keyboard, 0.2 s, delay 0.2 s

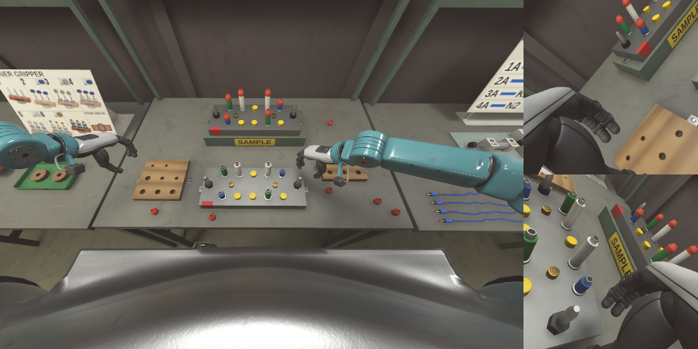R 163 520 320, -1 100 -1, -69 0 72, 47, tips 15 16 124, 24 77 126, 6 78 125. L -421 444 305, 0 100 0, -23 0 -97, 45, tips 15 -16 124, 24 -77 125, 7 -77 125. Base. Head 0 60. Camera 636, 0 87 50, 100 0 0

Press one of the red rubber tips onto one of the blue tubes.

R> d30 f20 s8 q7 x1 L> x1
